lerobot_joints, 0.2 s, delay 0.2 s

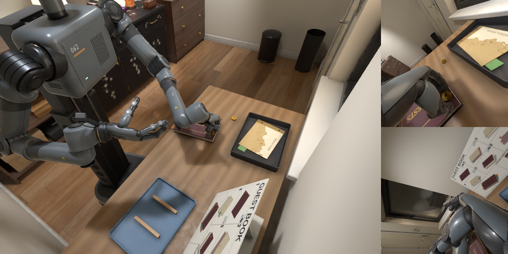R joints -33 22 8 134 -89 33 -127, 429 -170 364, 41 89 21, 87 -32 -38, 96, tips 17 -13 122, 29 106 123, 6 107 125, -18 107 121. L joints 39 8 -54 68 9 -106 126, 577 71 50, -1 -5 -100, -26 -96 5, 33, tips 17 -22 123, 26 -72 125, 6 -72 125, -13 -40 67. Torso joints 743. Camera 716 -585 812, -24 64 -73, 95 30 -5
{"right_j1.pos": -32.9, "right_j2.pos": 22.3, "right_j3.pos": 7.6, "right_j4.pos": 134.0, "right_j5.pos": -89.3, "right_j6.pos": 33.3, "right_j7.pos": -127.3, "right_grip.pos": 100, "right_thumb_x.pos": 16.8, "right_thumb_y.pos": -12.7, "right_thumb_z.pos": 121.9, "right_index_x.pos": 29.1, "right_index_y.pos": 106.0, "right_index_z.pos": 123.5, "right_middle_x.pos": 5.6, "right_middle_y.pos": 107.0, "right_middle_z.pos": 124.6, "right_ring_x.pos": -18.0, "right_ring_y.pos": 106.8, "right_ring_z.pos": 121.1, "left_j1.pos": 39.5, "left_j2.pos": 8.1, "left_j3.pos": -53.5, "left_j4.pos": 68.0, "left_j5.pos": 9.0, "left_j6.pos": -106.1, "left_j7.pos": 126.1, "left_grip.pos": 35, "left_thumb_x.pos": 16.7, "left_thumb_y.pos": -21.9, "left_thumb_z.pos": 123.3, "left_index_x.pos": 25.8, "left_index_y.pos": -71.8, "left_index_z.pos": 125.0, "left_middle_x.pos": 5.6, "left_middle_y.pos": -71.6, "left_middle_z.pos": 124.9, "left_ring_x.pos": -13.1, "left_ring_y.pos": -40.1, "left_ring_z.pos": 66.9, "t1.pos": 742.8}

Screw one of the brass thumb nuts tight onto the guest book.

{"right_j1.pos": -32.9, "right_j2.pos": 22.2, "right_j3.pos": 7.6, "right_j4.pos": 134.0, "right_j5.pos": -89.3, "right_j6.pos": 33.3, "right_j7.pos": -127.3, "right_grip.pos": 100, "right_thumb_x.pos": 16.8, "right_thumb_y.pos": -12.7, "right_thumb_z.pos": 121.9, "right_index_x.pos": 29.1, "right_index_y.pos": 105.9, "right_index_z.pos": 123.5, "right_middle_x.pos": 5.6, "right_middle_y.pos": 107.0, "right_middle_z.pos": 124.6, "right_ring_x.pos": -18.0, "right_ring_y.pos": 106.8, "right_ring_z.pos": 121.1, "left_j1.pos": 39.7, "left_j2.pos": 7.7, "left_j3.pos": -53.1, "left_j4.pos": 67.5, "left_j5.pos": 9.3, "left_j6.pos": -106.3, "left_j7.pos": 126.1, "left_grip.pos": 3, "left_thumb_x.pos": 17.7, "left_thumb_y.pos": -34.9, "left_thumb_z.pos": 121.1, "left_index_x.pos": 25.3, "left_index_y.pos": -61.0, "left_index_z.pos": 123.1, "left_middle_x.pos": 5.6, "left_middle_y.pos": -62.3, "left_middle_z.pos": 123.1, "left_ring_x.pos": -13.1, "left_ring_y.pos": -40.1, "left_ring_z.pos": 65.9, "t1.pos": 742.8}
